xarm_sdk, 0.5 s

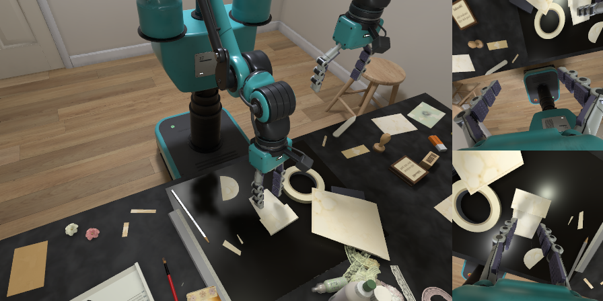R 720 -147 800, 19 4 -98, 21 -98 0, 47. L 600 88 980, 0 0 -100, 0 -100 0, 116. Camera 992 -430 1370, -58 33 -75, 44 90 5
right.set_servo_cartesian([720.1, -146.9, 800.1, 179.9, -11.0, 11.9])
right.set_gripper_position(342)
left.set_servo_cartesian([600.5, 88.2, 980.3, -180.0, 0.1, 0.0])
left.set_gripper_position(850)

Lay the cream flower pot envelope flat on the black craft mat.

right.set_servo_cartesian([685.4, -174.9, 806.7, 180.2, -6.5, 35.1])
right.set_gripper_position(492)
left.set_servo_cartesian([600.6, 88.1, 980.1, -180.0, 0.1, 0.0])
